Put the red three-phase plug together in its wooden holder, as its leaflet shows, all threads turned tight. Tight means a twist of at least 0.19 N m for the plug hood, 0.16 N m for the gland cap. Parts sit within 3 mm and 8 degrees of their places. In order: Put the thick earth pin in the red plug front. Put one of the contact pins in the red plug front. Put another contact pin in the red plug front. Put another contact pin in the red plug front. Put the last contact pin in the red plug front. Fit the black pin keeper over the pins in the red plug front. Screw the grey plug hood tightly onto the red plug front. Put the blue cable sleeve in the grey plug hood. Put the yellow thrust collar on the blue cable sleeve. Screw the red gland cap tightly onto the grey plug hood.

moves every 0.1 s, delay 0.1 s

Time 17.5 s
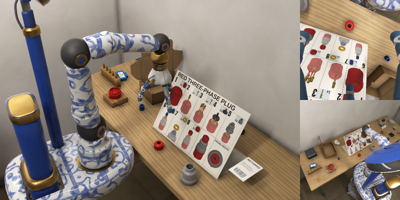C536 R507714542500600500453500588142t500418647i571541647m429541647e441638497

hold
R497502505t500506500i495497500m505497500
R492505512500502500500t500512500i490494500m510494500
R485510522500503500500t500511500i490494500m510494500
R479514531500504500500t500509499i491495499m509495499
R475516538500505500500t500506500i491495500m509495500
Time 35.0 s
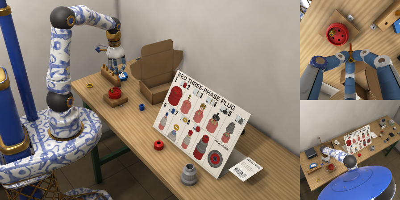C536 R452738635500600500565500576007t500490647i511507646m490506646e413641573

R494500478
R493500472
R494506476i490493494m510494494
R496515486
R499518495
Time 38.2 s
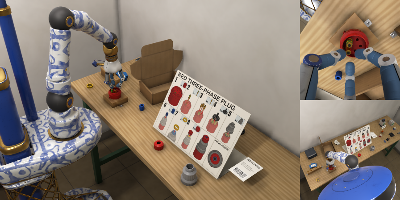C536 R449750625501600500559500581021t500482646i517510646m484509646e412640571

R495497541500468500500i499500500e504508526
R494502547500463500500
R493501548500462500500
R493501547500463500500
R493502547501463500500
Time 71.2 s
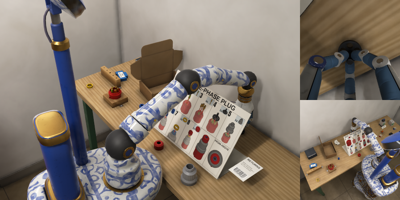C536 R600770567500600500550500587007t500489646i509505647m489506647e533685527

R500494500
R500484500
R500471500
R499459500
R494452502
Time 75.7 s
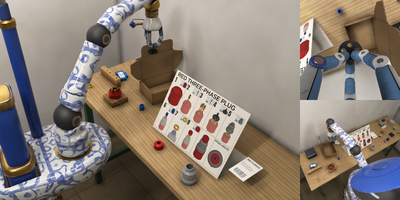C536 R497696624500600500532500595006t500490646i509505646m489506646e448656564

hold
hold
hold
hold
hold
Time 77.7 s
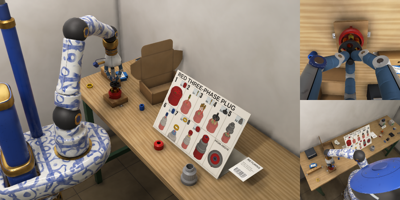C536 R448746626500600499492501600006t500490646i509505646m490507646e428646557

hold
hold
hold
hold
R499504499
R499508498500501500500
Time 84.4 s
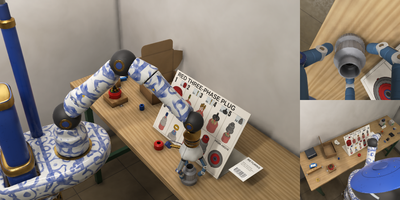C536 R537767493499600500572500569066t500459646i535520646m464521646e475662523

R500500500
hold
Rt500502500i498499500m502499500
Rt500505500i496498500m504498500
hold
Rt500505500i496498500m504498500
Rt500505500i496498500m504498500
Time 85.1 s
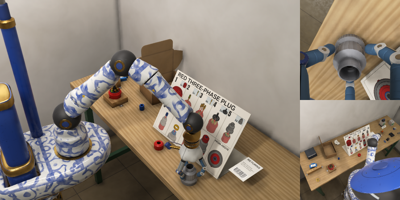C536 R537767493500600500572500569059t500463646i532519646m467519646e475662523

Rt500505500i496498500m504498500
Rt500505500i496498500m504497500
Rt500501500i500499500m500499500
Rt500506498i493495498m508495498
Rt500513496i485491494m516490494
R500498500t500517494i479488491m522487491
R500488500
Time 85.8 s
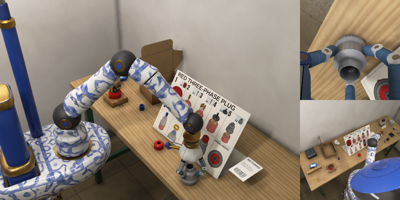C536 R537767493500600500572500569050t500467646i528516646m471517646e475662523

R500475500i481489492
R499461501500499500500
R497452506500496500500
R488457520500485500500
R478469535500473500500
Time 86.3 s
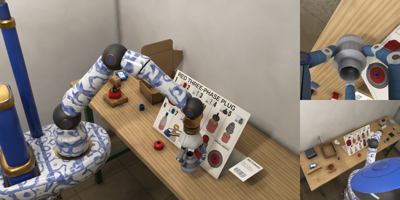C536 R536749495500600500568500573050t500468646i528516646m471517646e468656524

R472483546500465501500
R469493551500461501500
R468498553500460501500
R467499553500460501500
R467499553501460501500
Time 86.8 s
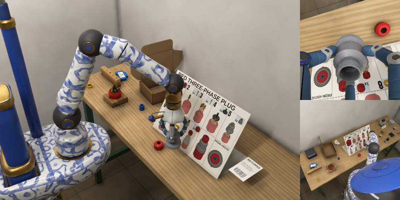C536 R519742521501600499506501600050t500468646i528516646m471517646e448644528

R467499553501460501500
R467498552500460501500
R467498552500460501500
R467499552501460501500
R467499552501461501500
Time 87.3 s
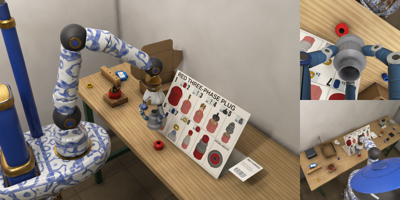C536 R500741549501600499434501575050t500468646i528516646m471517646e433639528

R467498553501460501500i481490492m519487491
R467498553501460501500
R467499553500460501500
R467499553500460501500
R468499553501461501500
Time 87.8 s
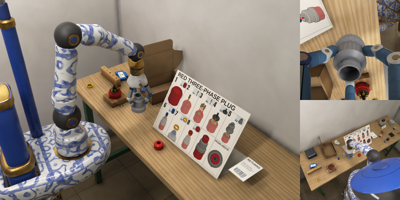C536 R481741578501600499400501508050t500468646i528516646m471517646e427638531

R467498553501461501500
R467498553501460501500
R467499553501460501500
R468499552501461501500
R469499550501463501500e507509526
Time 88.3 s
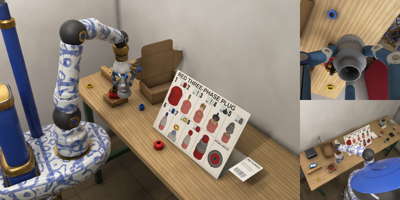C536 R462740606501600499422500437050t500468646i527516646m471517646e430640540

R473499544501467501500
R477500536501473501500
R484500526501481501500
R490499517501488501500
R496499509501494500500
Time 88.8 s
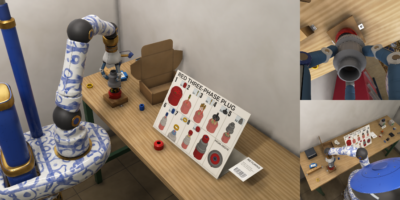C536 R449739625500600499463499407050t500468646i527516646m471517646e433645552

hold
hold
hold
R500504499500495500500e507501499
R501509499500490500500e517504499
R502515499500490501500e522507500
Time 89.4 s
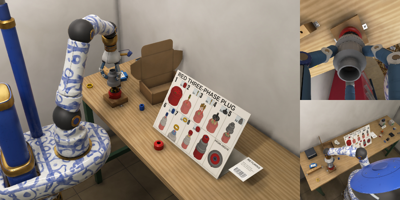C536 R448740626500600500469500405050t500468646i527516646m471517646e435646553

R501518499500492501500e521508501
R500517500500495500500e515506502
R499514500e510505503
R499511499e507504502
R500508499e506503501
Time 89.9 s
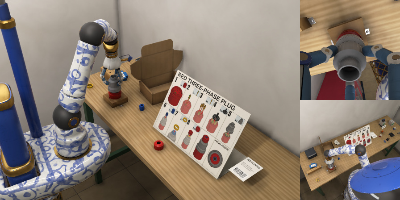C536 R448749626500600499481499402050t500468646i527516646m471517646e444649554

R500504500
hold
R500501499500500500500
hold
R500501500500502500500i482489493m519487492
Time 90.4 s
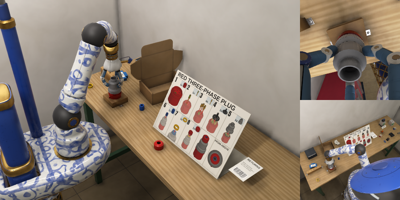C536 R449751626500600500481500402049t500468646i527516646m471517646e446650554

R500501499500515500500
R500501499499530500500
R500501499499543500500
R500501499500553500500
R499501498500557500500
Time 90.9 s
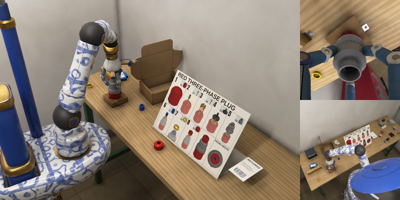C536 R449751626500600500444500417049t500467646i528516646m471517646e443649555

R499502498499558501500
R500502499499557501500
R499501499499557500500
R499501499499557500500
R499501499500557500500
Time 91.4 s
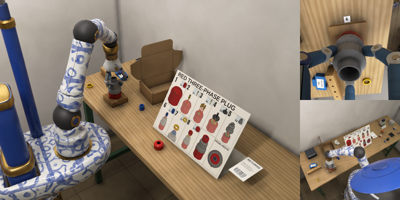C536 R448751626500600500401500511049t500467646i527516646m471517646e437648556

R499501499500557500500
R499501499500557501500
R499502499500557501500
R499501499500558501500
R499501500500557500500
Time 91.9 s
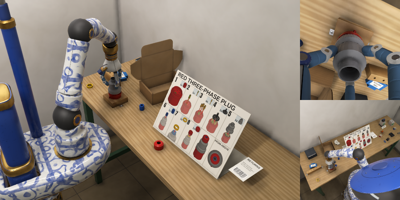C536 R448751626500600500463500593049t500468646i527516646m471517646e432647558

R500502500500557500500
R500501500500557501500
R500501500500557501500
R500501500500557500500
R500501500500557500500
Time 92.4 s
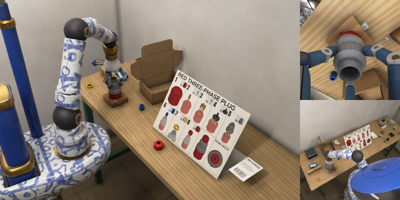C536 R448751626500600500565500576050t500468646i527516646m471517646e428647560

R500501500500558500500
R501501500500558500500
R501501500500557500500
R501501499500557500500
R501501499500557499500e487501505
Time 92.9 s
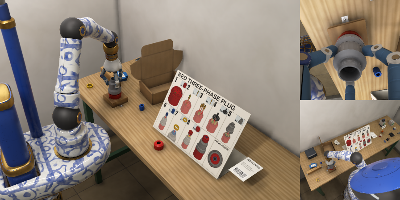C536 R448752627499600500598501478050t500468646i528516646m471517646e423648562

R501501499500557499500
R501501499500557499500
R501501499500557500500
R501501499501557500500
R501501499500555499500
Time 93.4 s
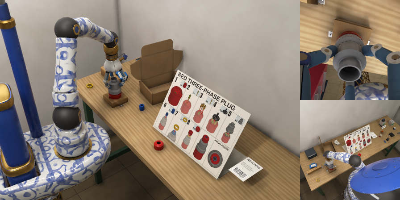C536 R448752626499600500527500404049t500467646i528515646m471517646e418648564

R501501499500544499500
R501501499500531500500e486504506
R501500499500517500500
hold
R501500499500502500500
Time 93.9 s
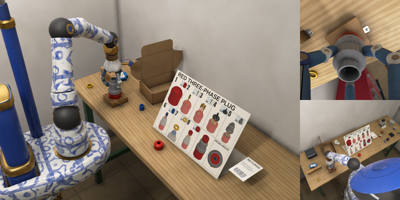C536 R448752626500600500458500409049t500467646i527516646m471517646e412649566

hold
hold
Rt500513496i487493495m514490495
Rt500504499i495497499m505496499e495502503
R501501499499501500500t500499500i501500500m499500500
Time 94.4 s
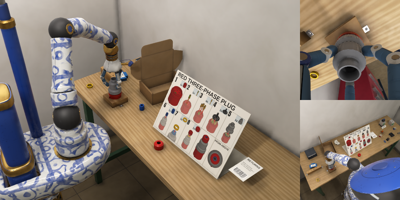C536 R448752626499600500456500410050t500467646i527516646m470517646e412649566

R501501499499498499500t500499500i502500500m500501500
R501500500500485500500t500499500i502501500m499501500
R500500500500469500500t500498500i502501500m499501500
R500500500500456500500m500501500
R500500501500447500500
